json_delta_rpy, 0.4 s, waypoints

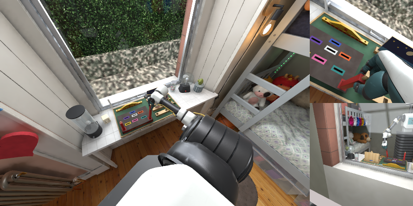R 429 -425 884, -12 26 -96, 93 -32 -21, 6, tips 16 32 124, 16 60 125, 7 45 63, -10 43 56, -22 42 51. Base. Head -47 49. Camera 44 -63 1549, 45 -48 -75, -73 -68 0

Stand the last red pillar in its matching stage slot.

{"arm": {"position": {"x": 1.5, "y": -2.0, "z": -9.7}, "rotation": {"roll": 1.5, "pitch": 0.7, "yaw": 1.5}, "grip": 0.00, "thumb": {"thumb_x": 1.4, "thumb_y": 11.1, "thumb_z": -3.0}, "index": {"index_x": 1.6, "index_y": -10.6, "index_z": -3.6}, "middle": {"middle_x": 0.0, "middle_y": 0.1, "middle_z": 0.0}, "ring": {"ring_x": -0.2, "ring_y": -0.6, "ring_z": 0.2}, "little": {"little_x": 0.5, "little_y": -0.4, "little_z": 0.4}}, "base": {"forward": 0.0, "left": -0.2, "turn_left": 0.0}, "head": {"pan": 0.1, "tilt": 0.0}}
